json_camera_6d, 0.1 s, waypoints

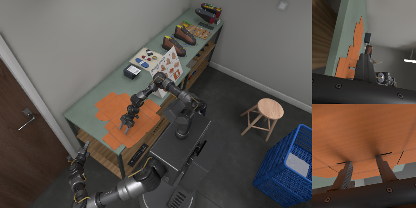R -264 210 1606, -44 81 39, 74 57 -35, 50. L -489 279 1442, 12 -69 72, 16 -70 -70, 0. Base. Camera 1443, 6 -60 -80
{"right": {"position": [-0.264, 0.210, 1.606], "rotation": [0.507, -0.131, 0.852, 0.742, 0.569, -0.354], "gripper": 0.050}, "left": {"position": [-0.489, 0.279, 1.442], "rotation": [-0.981, -0.195, -0.026, 0.157, -0.699, -0.698], "gripper": 0.000}, "base": [0.000, 0.000, 0.000]}

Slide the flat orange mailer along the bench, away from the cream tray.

{"right": {"position": [-0.264, 0.266, 1.567], "rotation": [0.505, -0.132, 0.853, 0.747, 0.561, -0.356], "gripper": 0.046}, "left": {"position": [-0.489, 0.280, 1.451], "rotation": [-0.980, -0.195, -0.026, 0.157, -0.698, -0.699], "gripper": 0.000}, "base": [0.000, 0.000, 0.000]}
